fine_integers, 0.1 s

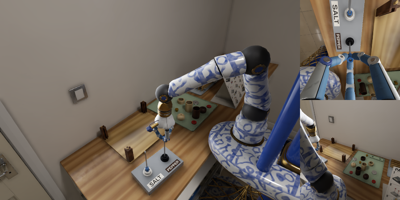R 332 346 191, 1 0 -100, 81 -59 1, 11, tips 0 -14 146, 13 7 146, -10 6 147. Base. Camera -47 794 812, 59 -58 -56, -72 -69 -6
33230,34607,19055,27982,14255,168,1075,0,-1353,14634,1287,658,14594,-1049,611,14656,0,0,0

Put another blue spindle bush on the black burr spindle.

33242,34526,15729,27959,14262,172,0,100,-453,14234,187,58,13994,-149,-89,14156,8,1,1
